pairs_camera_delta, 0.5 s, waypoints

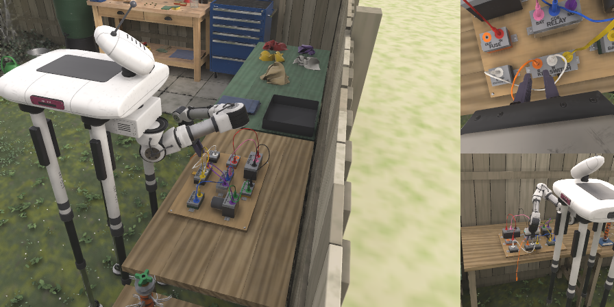R -147 -4 1840, 40 82 42, -27 54 -80, 24. Base. Camera 1984, 4 -82 -57

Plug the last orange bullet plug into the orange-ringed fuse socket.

position x=-7 y=-24 z=-2 rotation rx=+4.4 ry=-8.6 rz=+12.6 grip=+10 | base forward=+0 left=+0 turn_left=+0.0
